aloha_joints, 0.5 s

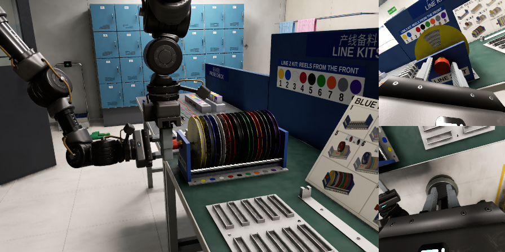R joints 90 31 -123 108 -59 -9 0, 457 -239 178, -1 0 -100, -26 -96 0, 24. L joints 35 -4 -126 37 70 -36 -146, 581 -12 102, 97 -26 0, -20 -76 -61, 45. Torso joints 924. Base. Camera 210 -798 413, 46 84 -28, 87 -49 -3
[0.619, -0.074, -2.205, 0.650, 1.218, -0.623, -2.553, 0.41, 1.572, 0.535, -2.144, 1.886, -1.021, -0.158, 0.000, 0.22, 0.924, 0.000, 0.000, 0.000]

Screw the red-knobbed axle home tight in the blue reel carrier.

[0.551, -0.056, -1.961, 0.680, 1.188, -0.419, -1.913, 0.41, 1.572, 0.535, -2.144, 1.885, -1.021, -0.158, -0.001, 0.22, 0.924, 0.000, 0.000, 0.000]
